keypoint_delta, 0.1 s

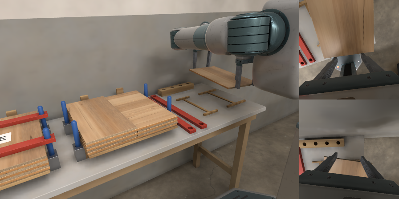R 349 357 1403, -2 100 4, 94 0 34, 96. L 490 360 1013, 2 100 -4, 94 0 34, 96. Base. Camera 524, -1 39 92, 100 2 0

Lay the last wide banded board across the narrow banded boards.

R506486487505501505505500472 L441483485496500492496499525 B500500500
